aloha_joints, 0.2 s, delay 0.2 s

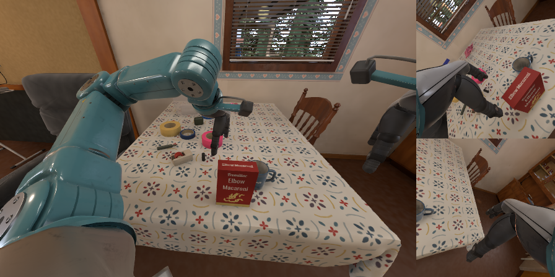R joints 125 6 -76 81 -110 99 -109, 581 23 311, 0 0 -100, 100 0 0, 96, tips 15 -12 123, 21 106 124, 4 106 125. L joints -40 110 89 137 83 -106 91, 439 306 254, 0 0 -100, -87 -50 0, 85, tips 15 3 125, 23 -95 127, 6 -99 125. Torso joints 154. Camera 197 68 480, 54 64 -54, 77 -64 0
[-0.693, 1.925, 1.553, 2.395, 1.455, -1.845, 1.589, 0.89, 0.015, 0.003, 0.125, 0.023, -0.095, 0.127, 0.006, -0.099, 0.125, 2.185, 0.105, -1.319, 1.410, -1.919, 1.725, -1.905, 1.00, 0.015, -0.012, 0.123, 0.021, 0.106, 0.124, 0.004, 0.106, 0.125, 0.154]

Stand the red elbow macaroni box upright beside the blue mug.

[-0.577, 2.242, 1.269, 2.306, 1.496, -1.799, 2.033, 0.82, 0.015, -0.006, 0.125, 0.023, -0.098, 0.127, 0.006, -0.092, 0.125, 2.184, 0.105, -1.319, 1.410, -1.919, 1.725, -1.905, 1.00, 0.015, -0.012, 0.123, 0.021, 0.106, 0.124, 0.004, 0.106, 0.125, 0.154]
